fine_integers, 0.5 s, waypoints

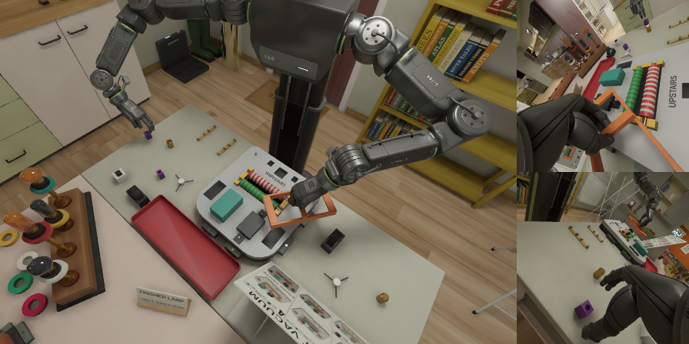R 385 -455 70, 0 0 -100, 2 100 0, 66, tips 13 0 104, 20 78 106, 6 78 105, -8 34 55, -18 33 50. L 435 209 143, 0 1 -100, -66 75 0, 9, tips 13 -28 104, 19 -50 105, 5 -50 105, -9 -35 47, -18 -35 43. Base. Camera 833 251 813, -52 -24 -82, -47 88 4
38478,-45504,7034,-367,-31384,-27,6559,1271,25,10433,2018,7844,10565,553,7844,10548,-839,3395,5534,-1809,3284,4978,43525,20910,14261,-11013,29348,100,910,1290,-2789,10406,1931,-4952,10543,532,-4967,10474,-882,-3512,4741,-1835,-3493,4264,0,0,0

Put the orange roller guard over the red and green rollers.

38519,-45497,7047,-371,-31396,0,6577,1297,-9,10434,2020,7826,10568,557,7839,10552,-840,3395,5546,-1803,3296,4946,41689,11567,14830,-1096,31347,27,0,1443,-4271,9863,1800,-4071,10238,455,-4210,10122,-900,-3528,4734,-1802,-3495,4247,-8,13,-3
